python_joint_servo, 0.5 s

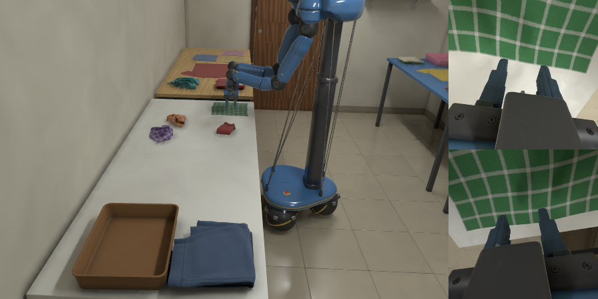R joints -3 8 92 0 -100 -85, 485 -197 54, 0 0 -100, 100 -4 0, 42. L joints -26 17 80 0 -97 -66, 493 10 54, 0 0 -100, -100 4 0, 43. Torso joints 747. Base. Camera 515 2390 950, 1 -89 -45, -100 -2 2
right.servo_j([-0.046, 0.139, 1.613, -0.003, -1.754, -1.484])
right.gripper.move(0.042)
left.servo_j([-0.461, 0.301, 1.391, 0.002, -1.695, -1.150])
left.gripper.move(0.043)
torso.move(0.747)
base.move(0.000, 0.000, 0.000)

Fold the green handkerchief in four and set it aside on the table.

right.servo_j([-0.017, 0.164, 1.459, -0.002, -1.628, -1.524])
right.gripper.move(0.039)
left.servo_j([-0.475, 0.343, 1.208, 0.002, -1.550, -1.137])
left.gripper.move(0.040)
